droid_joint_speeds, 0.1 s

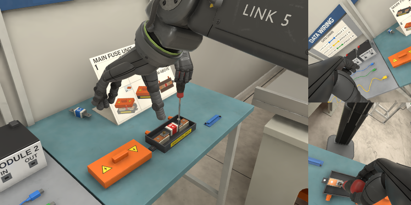R joints 107 27 -124 87 125 -66 -96, 510 -123 242, 29 -23 -93, -72 58 -37, 23, tips 12 22 104, 17 57 105, 3 58 105, -11 53 102, -23 54 92. L joints 38 111 -23 128 94 -60 33, 399 377 425, 0 0 -100, -100 0 0, 81, tips 13 10 103, 18 -89 104, 3 -90 105, -11 -90 102, -24 -88 86. Torso joints 883. Base. Camera 201 678 648, 40 -76 -51, -89 -46 -1

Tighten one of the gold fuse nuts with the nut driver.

[0.10, 0.09, -0.12, 0.19, -0.29, 0.59, 2.22, 0.90, 0.002, 0.014, 0.004, 0.005, -0.025, 0.005, -0.009, -0.010, -0.003, 0.000, 0.000, 0.000, 0.000, 0.000, 0.000, 0.00, 0.00, -0.02, 0.01, -0.01, 0.01, 0.01, 0.00, 0.000, 0.000, 0.000, 0.000, 0.000, 0.000, 0.000, 0.000, 0.000, 0.000, 0.000, 0.000, 0.000, 0.000, 0.000, 0.004, 0.000, 0.000, 0.00]
